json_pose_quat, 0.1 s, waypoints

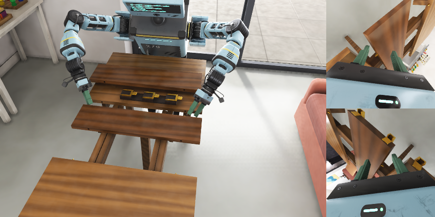R 713 -289 760, 51 43 -75, -58 -48 -66, 62. L 720 264 766, 53 -44 -73, 56 -46 68, 62. Base. Camera 1684 260 1691, -72 -11 -68, -15 99 0
{"right": {"position": [0.713, -0.289, 0.760], "rotation": [0.322, -0.846, 0.398, -0.149], "gripper": 0.062}, "left": {"position": [0.720, 0.264, 0.766], "rotation": [0.334, 0.841, 0.397, 0.155], "gripper": 0.062}, "base": [0.000, 0.000, 0.000]}

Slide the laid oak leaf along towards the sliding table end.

{"right": {"position": [0.712, -0.291, 0.760], "rotation": [0.327, -0.845, 0.396, -0.150]}, "left": {"position": [0.720, 0.265, 0.765], "rotation": [0.336, 0.840, 0.396, 0.155]}}
